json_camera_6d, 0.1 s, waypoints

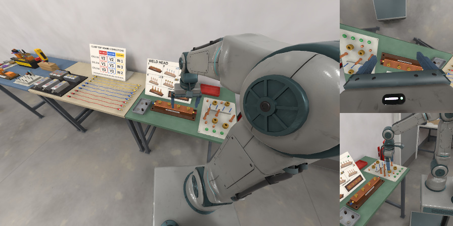R 76 -40 583, 0 65 76, -100 3 -3, 110. Base. Head -2 50. Camera 678, 0 -65 -76
{"arm": {"position": [0.076, -0.040, 0.583], "rotation": [0.043, 0.761, -0.647, -0.999, 0.032, -0.028], "gripper": 0.110}, "base": [0.000, 0.000, 0.000], "head": [-0.042, 0.866]}

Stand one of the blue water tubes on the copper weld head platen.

{"arm": {"position": [0.075, -0.040, 0.583], "rotation": [0.043, 0.761, -0.647, -0.999, 0.032, -0.028], "gripper": 0.110}, "base": [0.004, 0.000, -0.050], "head": [-0.041, 0.866]}
